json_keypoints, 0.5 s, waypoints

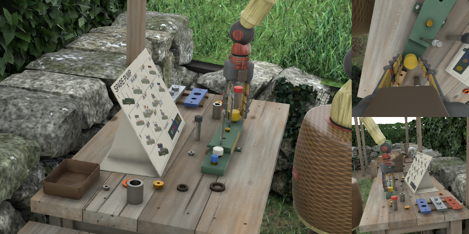R 374 -209 75, 0 -1 -100, 99 14 0, 51. Base. Camera 751 1636 804, -9 -92 -38, -100 8 5
{"arm": {"points": [374.2, -207.7, 194.9, 339.3, -213.7, 74.9, 409.6, -203.7, 74.9]}, "base": [0.0, 0.0, 0.000]}

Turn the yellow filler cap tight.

{"arm": {"points": [374.2, -207.7, 195.0, 348.7, -212.3, 75.0, 400.2, -205.1, 75.0]}, "base": [-0.1, 0.1, 0.000]}
